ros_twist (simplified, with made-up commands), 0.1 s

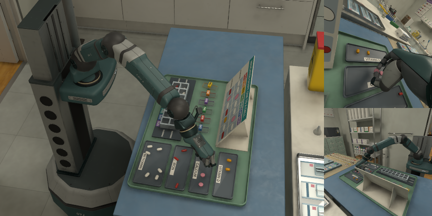R 667 -408 33, 5 4 -100, 77 -64 2, 4, tips 18 33 107, 18 59 108, 7 45 65. Base. Camera 780 -1377 1275, -19 69 -70, 97 23 -3

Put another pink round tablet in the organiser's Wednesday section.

twist: {linear: {x: -0.034, y: 0.095, z: 0.004}, angular: {x: 0.04, y: 0.03, z: 0.10}}
gripper: {position: 0.000}
thumb: {thumb_x: 0.000, thumb_y: 0.000, thumb_z: 0.000}
index: {index_x: 0.000, index_y: 0.000, index_z: 0.000}
middle: {middle_x: 0.000, middle_y: 0.000, middle_z: 0.000}
cmd_vel: {linear: {x: 0.000, y: 0.000}, angular: {z: 0.00}}
